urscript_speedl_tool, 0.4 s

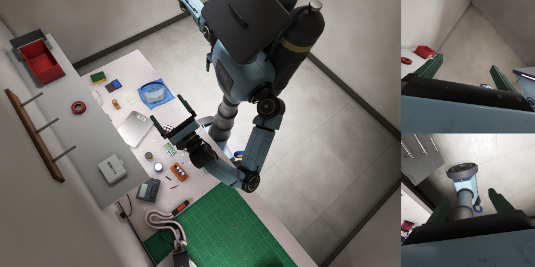R 202 1331 1095, 2 99 -15, 86 6 51, 90. L -58 740 420, -62 -31 72, 77 -43 48, 110. Camera 2213, 8 91 40, 100 -8 0

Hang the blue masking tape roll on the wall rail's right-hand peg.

speedl(in_tool([0.000, 0.000, 0.000, 0.00, 0.00, 0.00]), a=5) # right
rq_move(46) # right
speedl(in_tool([-0.199, -0.100, -0.078, 0.47, 0.21, -0.26]), a=5) # left
rq_move(0) # left
